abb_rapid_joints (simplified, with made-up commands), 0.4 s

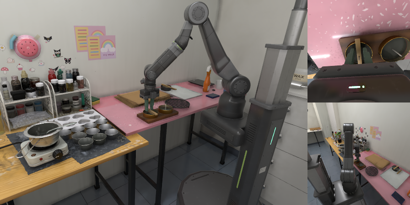R joints -68 45 94 0 42 57, 299 410 834, 0 0 -100, 19 -98 0, 26. Torso joints 440. Base. Camera -686 882 1292, 83 -42 -36, -44 -90 5
MoveAbsJ [-67.6,44.7,93.7,-0.1,41.7,56.5], v10, fine, tool0;
g_MoveTo 26.0;
Set_torso [439.9];
Set_base [0.0,0.0,0.0];

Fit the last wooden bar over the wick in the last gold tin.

MoveAbsJ [-64.3,41.9,94.5,0.0,43.8,61.7], v100, fine, tool0;
